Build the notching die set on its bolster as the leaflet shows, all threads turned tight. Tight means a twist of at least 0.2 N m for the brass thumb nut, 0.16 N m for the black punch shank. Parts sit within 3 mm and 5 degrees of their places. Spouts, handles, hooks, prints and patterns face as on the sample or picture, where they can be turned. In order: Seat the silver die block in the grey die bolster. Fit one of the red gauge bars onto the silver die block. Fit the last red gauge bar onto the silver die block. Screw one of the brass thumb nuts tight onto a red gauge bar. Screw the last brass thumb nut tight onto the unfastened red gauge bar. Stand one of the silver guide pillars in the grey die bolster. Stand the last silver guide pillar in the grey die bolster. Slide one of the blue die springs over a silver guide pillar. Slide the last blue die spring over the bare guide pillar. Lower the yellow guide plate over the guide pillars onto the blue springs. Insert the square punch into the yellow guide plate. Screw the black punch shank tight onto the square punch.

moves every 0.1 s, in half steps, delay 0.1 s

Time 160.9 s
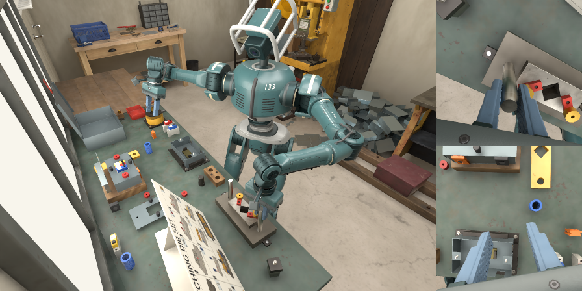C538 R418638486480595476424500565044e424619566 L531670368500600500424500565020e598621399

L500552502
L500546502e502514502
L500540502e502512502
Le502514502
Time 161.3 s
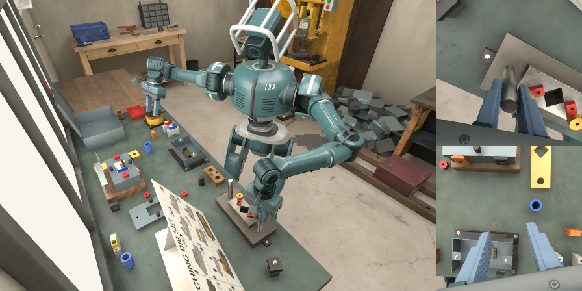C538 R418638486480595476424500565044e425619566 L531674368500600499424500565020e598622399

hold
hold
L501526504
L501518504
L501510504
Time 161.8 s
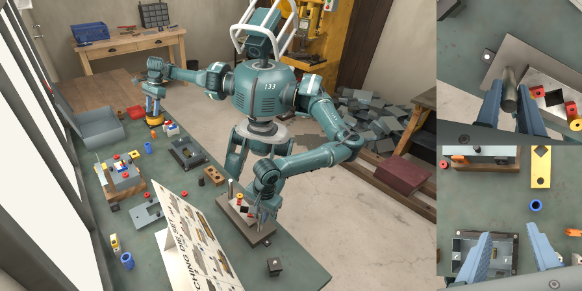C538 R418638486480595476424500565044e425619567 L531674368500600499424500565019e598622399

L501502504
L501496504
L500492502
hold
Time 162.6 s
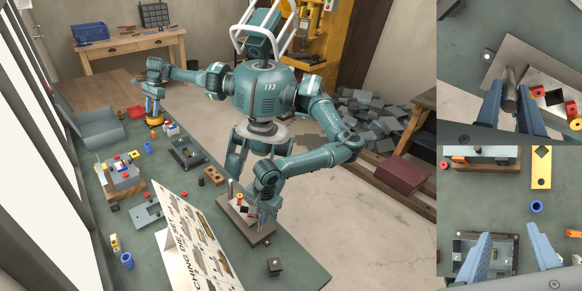C538 R418638486480595476424500565048e425619567 L531674368500600500424500565022e598622399

R474556503500492500500e516516521 L500500500
R464574503500488500500 L500494498
R458586504500486500500 L500482500
R456592506500486500500 L500466500
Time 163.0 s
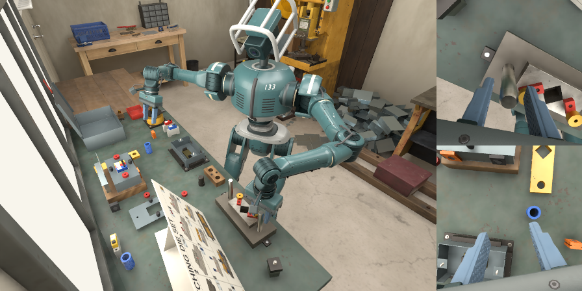C538 R412650486482595475420500560050e428621571 L531673368500600501424500565038e598621399

R456592504500486500500 L502450500
R464578503500486500500 L509436504498500500500
R470562503498488502500e502502500 L520430511496500503500
R480542504498494502500e502506502 L540438521493498505500
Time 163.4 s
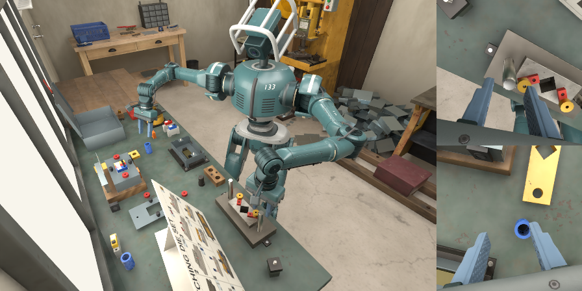C538 R403670487485595474414501550050e430621574 L531662369500600500424500565038e599617399

R488524502500496500500 L559450532489496508500
R496510499500498500500 L572458540489496508500
R500504500 L579464542488496510500
L581468544488494510500
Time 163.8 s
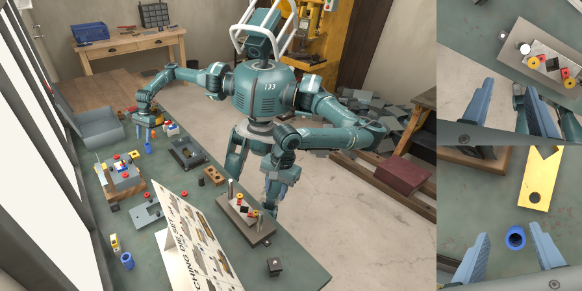C538 R400676487486595473412500547050e430621574 L543650375494600493423500564038e615613402

L582468546488494510500
L579470544488496510500
L575474541488496510500
L563478533491496508500
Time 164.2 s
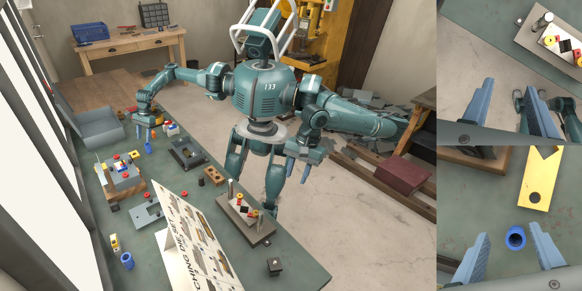C538 R400676487486595473412500547050e430621574 L561643385486597482420500561038e637613412

L548482528493498505500
L532490519494498503500
L520494511
hold
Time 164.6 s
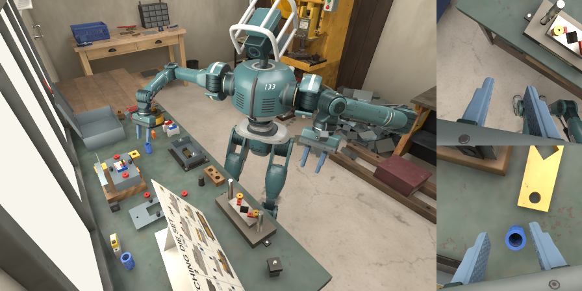C538 R400676487486595473412500547050e430621574 L572639392482595475419500559038e649613422

L502498500500500500500
L500500500
hold
hold
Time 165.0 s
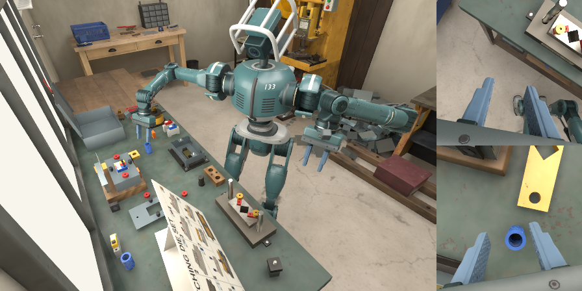C538 R400676487486595473412500547050e430621574 L573639392482595475419500559038e650613423

hold
hold
L500500498
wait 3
R500506502
R501512506
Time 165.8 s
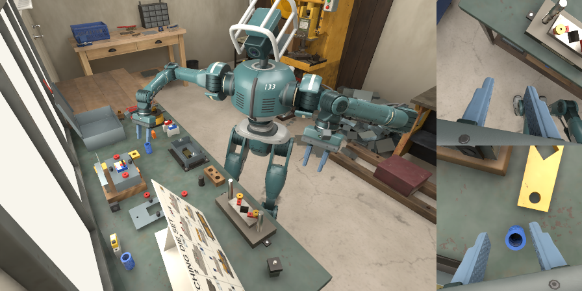C538 R400676487486595473412500547050e430621574 L573639392482595475419500558038e650613423

R505524513
R505536517
R505542513
R501542506
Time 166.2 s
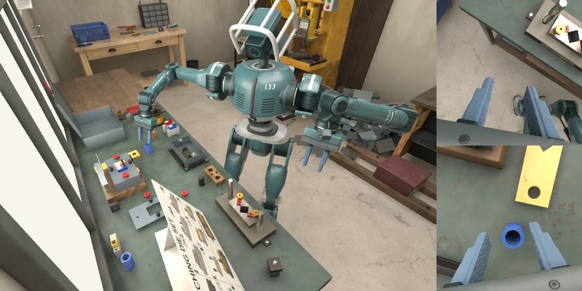C538 R401681490486595473412500547050e432621576 L573639392482595475419500559038e650613423

R500538502
R500532500
R500524500
R500516502
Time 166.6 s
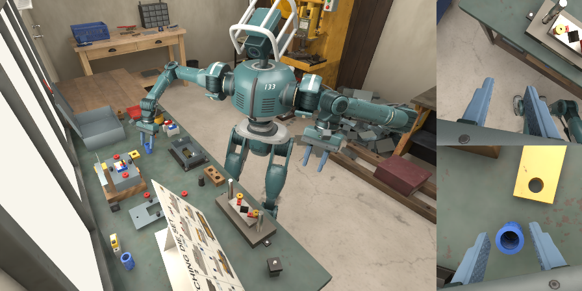C538 R401689491486595473412500547050e431620575 L573639392482595475419500559038e650613423

R500506500
hold
R500500500
hold
R500500500500500500460
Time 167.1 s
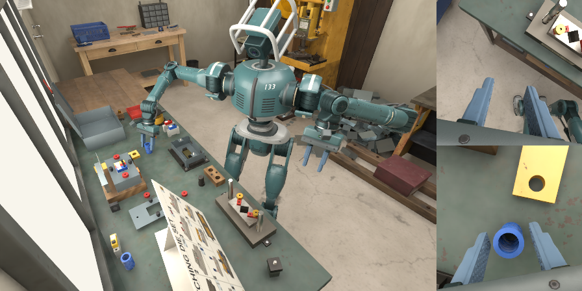C538 R401692491486595473412500547050e431620575 L573639392482595475419500559038e650613423

R500500500500500500460
R500500500500500500460
R500500500500500500465
hold
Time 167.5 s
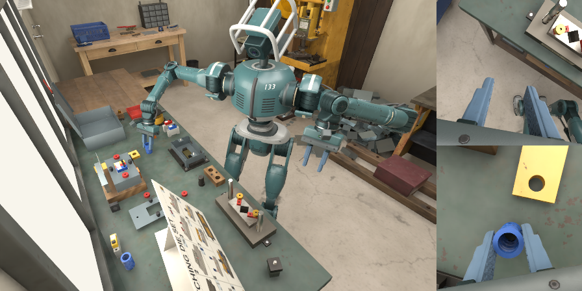C538 R401692491486595473412500547031e431620575 L573639392482595475419500558038e650613423

hold
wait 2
R500490500
R502480498e505508507
R510462490500496500500
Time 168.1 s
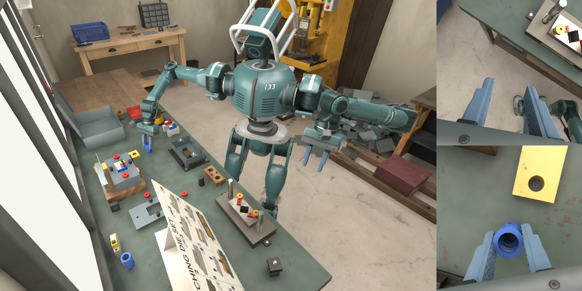C538 R401690491486595473412500547031e431620575 L573639392482595475419500558038e650613423

R523450482500492500500
R541450468500488500500
R558456453500484500500
R571462442500480500500
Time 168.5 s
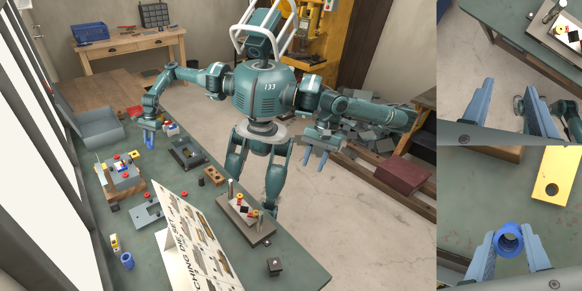C538 R408680485487595472409500541031e431621575 L573639392482595475419500558038e650613423

R578466437500476500500
R581470434500476500500
R583472434500476498500
R585472433500474498500
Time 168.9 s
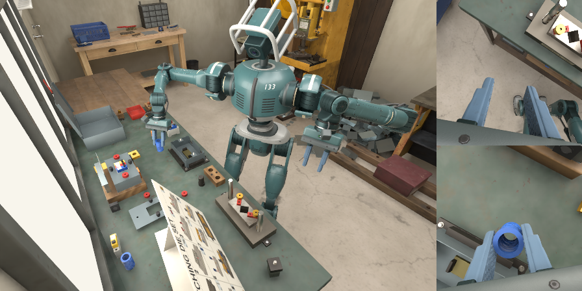C538 R425673471492595470403500524031e423619565 L573639392482595475419500558038e650613423

R585472433500474500500
R585472433498476500500
R583472434498476500500e478470402
R585472433500476500500
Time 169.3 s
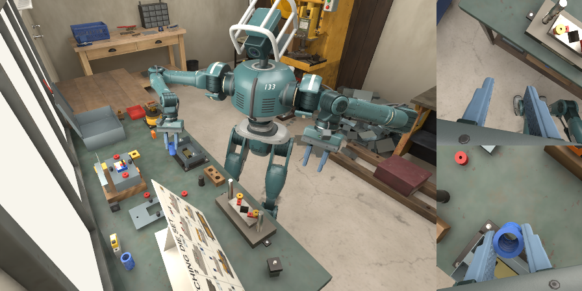C538 R444667457498595469400500505031e416615546 L573639392482595475419500558038e650613423

R583470434500476500500
R584472436500474498500
R586472435500474498500
R583472434498476498500e520470397
